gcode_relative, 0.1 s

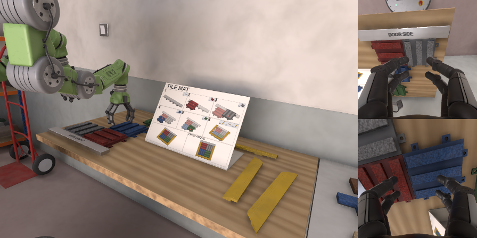R 526 -30 849, -1 0 -100, 98 -20 -1, 81, tips 19 -49 147, 18 49 147, -18 48 147, -18 -48 147. L 369 119 965, 19 -6 -98, 7 100 -4, 35, tips 18 26 147, 18 -25 146, -18 -26 146, -18 26 146. Base. Camera -218 -864 1227, 80 52 -31, 56 -82 6

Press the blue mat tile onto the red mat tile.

T1 G91 G1 X-2.3 Y0.0 Z-0.3 A0.0 B-0.1 C3.1 S81.8
T2 G91 G1 X0.0 Y0.0 Z0.0 A0.0 B0.0 C0.0 S35.1
